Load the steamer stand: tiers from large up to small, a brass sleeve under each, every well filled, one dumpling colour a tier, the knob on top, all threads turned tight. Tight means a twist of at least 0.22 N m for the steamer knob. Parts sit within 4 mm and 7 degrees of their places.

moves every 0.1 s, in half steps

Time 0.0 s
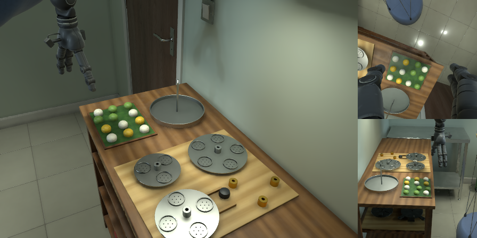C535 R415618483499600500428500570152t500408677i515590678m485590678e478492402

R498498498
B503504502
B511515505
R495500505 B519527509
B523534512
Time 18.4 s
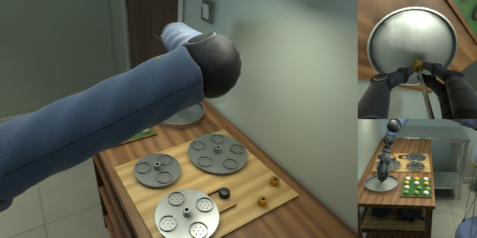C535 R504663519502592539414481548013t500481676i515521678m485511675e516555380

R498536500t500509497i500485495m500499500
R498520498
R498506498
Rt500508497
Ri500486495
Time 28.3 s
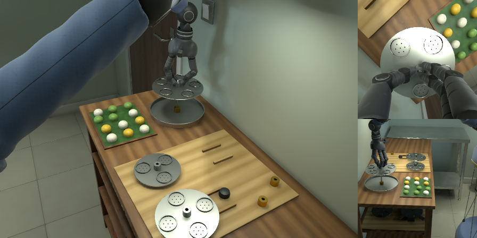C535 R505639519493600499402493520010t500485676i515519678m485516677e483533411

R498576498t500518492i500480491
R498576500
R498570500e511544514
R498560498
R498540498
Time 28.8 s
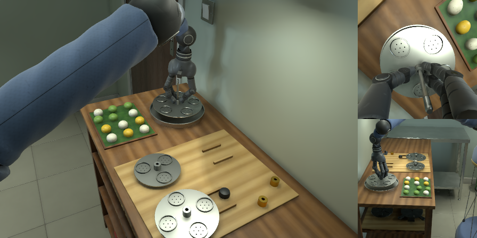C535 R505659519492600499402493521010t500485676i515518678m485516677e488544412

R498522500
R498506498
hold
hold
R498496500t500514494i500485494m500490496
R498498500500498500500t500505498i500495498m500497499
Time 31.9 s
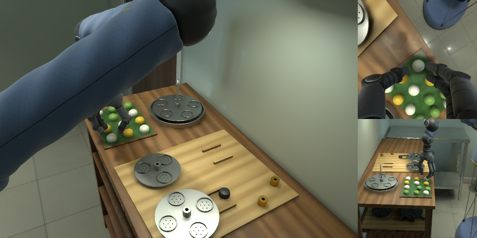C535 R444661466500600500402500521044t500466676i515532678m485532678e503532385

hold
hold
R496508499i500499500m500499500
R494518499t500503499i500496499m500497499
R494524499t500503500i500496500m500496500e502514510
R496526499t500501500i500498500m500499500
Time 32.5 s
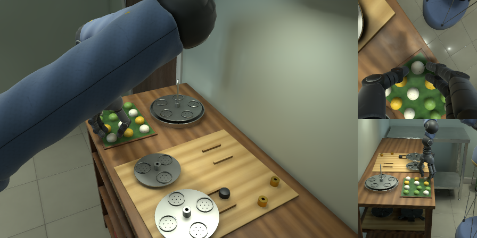C535 R443665466500600500402500521039t500468676i515529678m485530678e503534387

R496520499t500504499i500497499m500497499
R496512501t500500501i500499500m500499500
R498504500t500503500i500497500m500498500
Rt500501501i500500501
Rt500502500i500498500
Rt500500501i500501500
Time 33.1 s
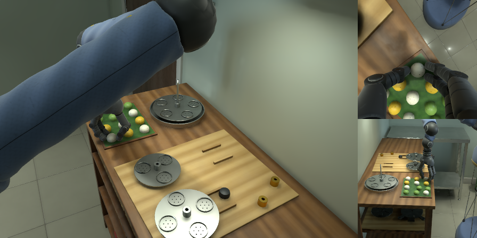C535 R443668466500600500402500521034t500471676i515527678m485528678e504536388

Rt500504500i500495500m500497500
Rt500505500i500495500m500496500
Rt500506500i500495500m500496500
Rt500500499i500500499m500496501
Rt500503499i500497499m500499500
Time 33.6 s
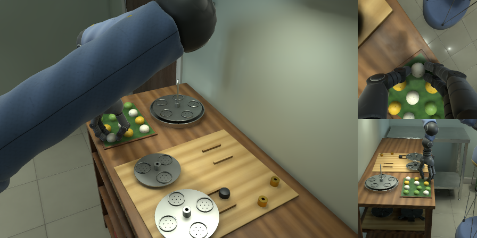C535 R443668466500600500402500521029t500473677i515525678m485524679e504536388

Rt500505498i500495498m500498499
Rt500508498i500494499m500497498
Rt500506499i500495499
hold
hold
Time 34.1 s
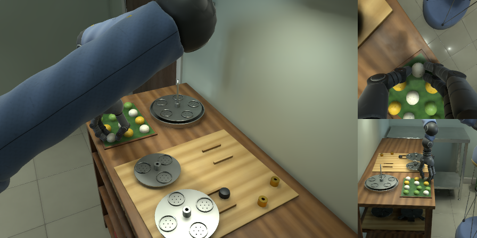C535 R443668466500600500402500521026t500475677i515524678m485524677e504536388

R496494501t500505498
R498480500i500494498m500497499
R505462505t500505498
R526454522m500496499
R549454538i500494499e498482486
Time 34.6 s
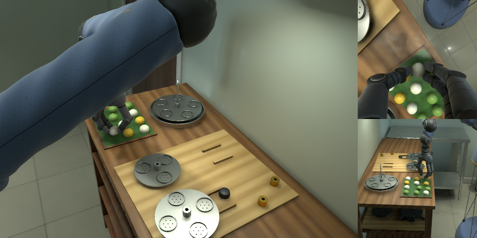C535 R447660469500600500402500521025t500476676i515523678m485523677e503533386

R568466553498500502500t500505499e497490494
R578478563e500502502
R585488566500500502500t500506498e498508513
R585492566t500507498i500494498e495510517
R585490566502500500500e492512524
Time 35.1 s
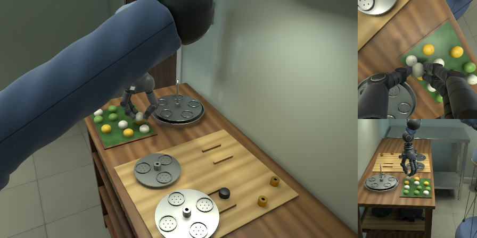C535 R470656487497600499402497521023t500477676i515523678m485522677e502533387

R583490564i500493498m500496499e489514528
R583492564502500500500e486516535
R578498561e484520537
R562508550e486524537
R541520533e493528530
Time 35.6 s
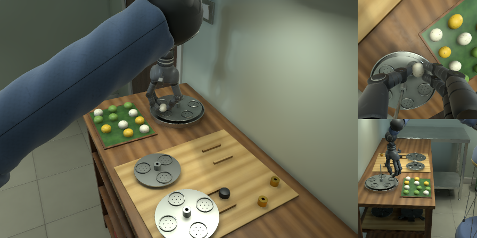C535 R490657503496600500402496521023t500477676i515522678m485522677e498536396

R519524517502500498500e499526518
R505522503e504522509
R498512500e503514504
hold
hold
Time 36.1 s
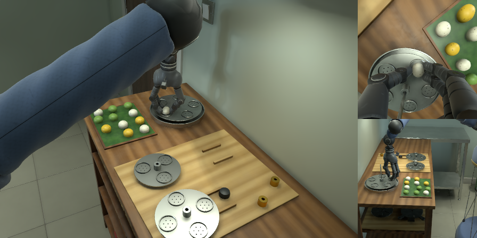C535 R492661504497600500402497521023t500477676i515522678m485522677e498540398

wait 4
R498498498t500503499i500497499m500499500
R499500496500498500500t500501500i500499500m500499500
Rt500498500i500502500m500502500
R498494498500502500500t500497500i500503500m500503500
R496480501t500496500i500504500m500504500
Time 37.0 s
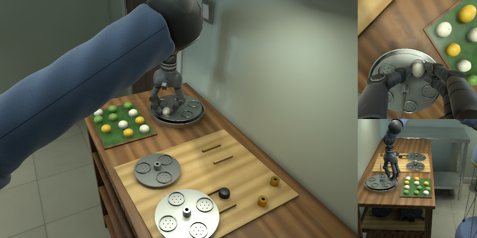C535 R493661504497600500402497521027t500475677i515524678m485524677e498540398

R492466501t500492500i500508500m500508500
R476460502500498500500
R456462504500496498500m500506501
R430474508500494498500t500498500i500503500
R409486514500492498500t500499500e471488530
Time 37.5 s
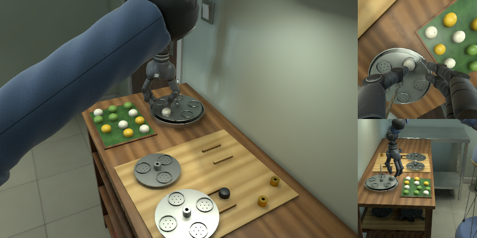C535 R484653505497600501402497518042t500467677i515532678m485532678e495535398

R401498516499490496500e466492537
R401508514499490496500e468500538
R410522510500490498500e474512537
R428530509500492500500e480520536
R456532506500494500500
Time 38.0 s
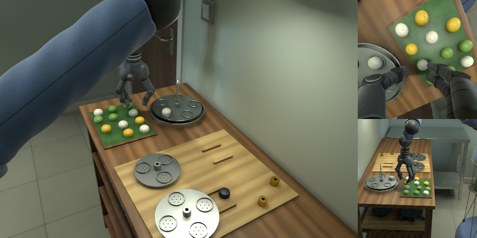C535 R460657508500600500400500510044t500466677i515533678m485532678e487534407

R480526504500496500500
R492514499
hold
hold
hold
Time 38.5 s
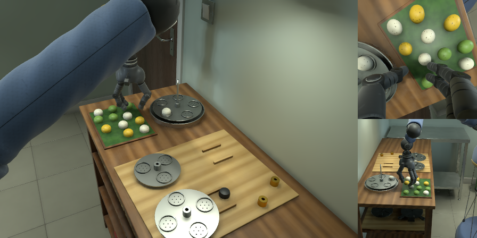C535 R457661509500600500400500508044t500466677i515533678m485532678e487536409

hold
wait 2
R493498495500514500500
R488498492500530500500
R488498490500534500500
R488496490500534500500
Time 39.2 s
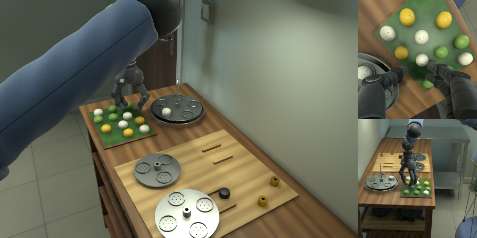C535 R456661507500600500403500525044t500466677i515533678m485532678e489538408

R488496490500536500500
R488498490500536500500e506512501
R488500490500534500500
R486498490500534500500
R488498490500534500500
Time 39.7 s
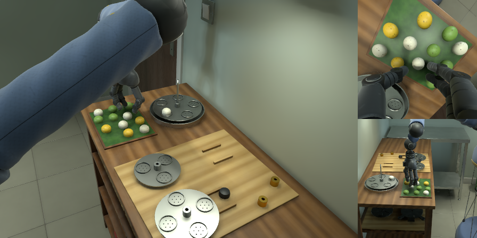C535 R453661504500600500417500556044t500466677i515533678m485532678e492541407

R490498492500530498500
R491496496500516500500
R493496497500504500500
R498498498
hold
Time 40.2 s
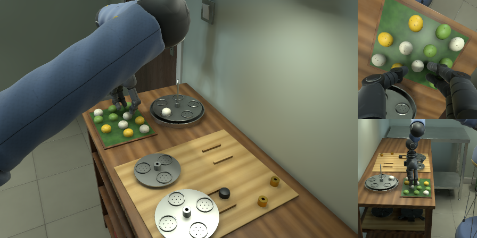C535 R452661503500600500425500567044t500466677i515533678m485532678e493542407

hold
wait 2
R498506498t500501500i500498500m500499500
R498516498t500504499i500496499m500496499
R498524498t500501500i500499500m500499500
R498526500t500504499i500497499m500497499
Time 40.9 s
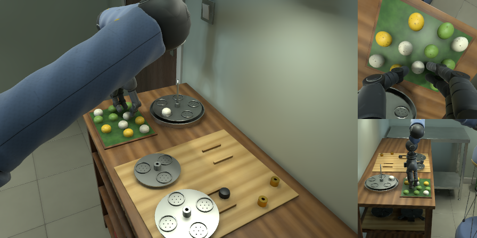C535 R452664503500600500425500567039t500469676i515530678m485530678e493545407

R496520501t500502500i500498500m500498500
R496510499e497506507
R496502499t500504499i500496499m500497499
Rt500500501i500499500m500500501
R498498500t500503500i500497500m500498500
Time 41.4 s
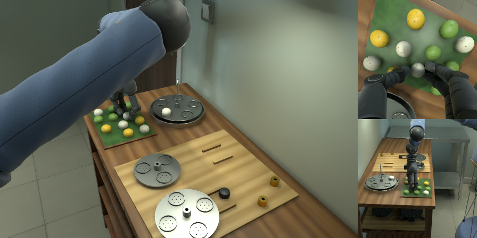C535 R452668503500600500425500567033t500472676i515527677m485528677e493546408

Rt500498501i500501501m500500501
hold
Rm500501500
Rt500505500i500495500m500495500
Rt500505500
Rt500505500i500494500m500495500
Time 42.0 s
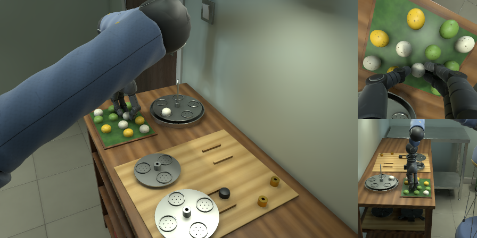C535 R452668503500600500425500567029t500474677i515525678m485525678e493546408

Rt500501500i500499500m500499500
Rt500504499i500497499m500497499
Rt500507497i500495498m500495498
Rt500508497m500494498
Rt500508497i500494498m500494498
Rt500507498
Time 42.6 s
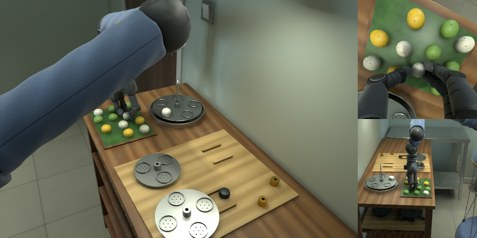C535 R452668503500600500425500567026t500476676i515523678m485524678e493546408

hold
R498488500
R498472502
R509458515
R526454534
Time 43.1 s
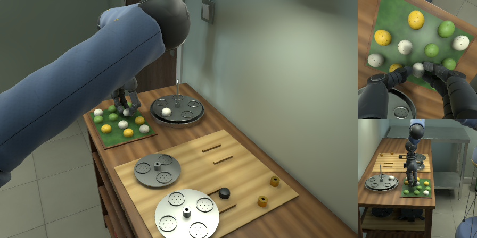C535 R453663504500600500425500567024t500477676i515523678m485523677e492544408

R544460555
R559472571500500502500e469502534
R567484577e465510541
R567490579e458518548
R567492579e451526555
